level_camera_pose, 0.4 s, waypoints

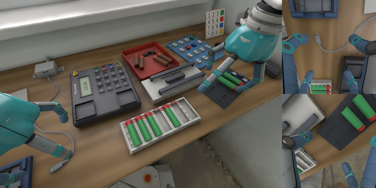R 218 231 229, -1 100 0, 55 1 -83, 76, tips 0 -45 124, 96 0 109, 0 45 123, -96 0 108. L -182 237 62, -1 100 0, -94 -1 35, 91, tips 0 52 123, 52 0 123, 0 -52 123, -52 0 123. Base. Head -7 53. Camera 311, 0 80 60, 100 0 0
R555558307499600500555501417076t500500500i500500500m500500500r500500500 L454559266499600500406499535091t500500500i500500500m500500500r500500500 B500500500 E500500

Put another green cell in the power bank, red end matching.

R570564316500600501560501420077 Lt500501500
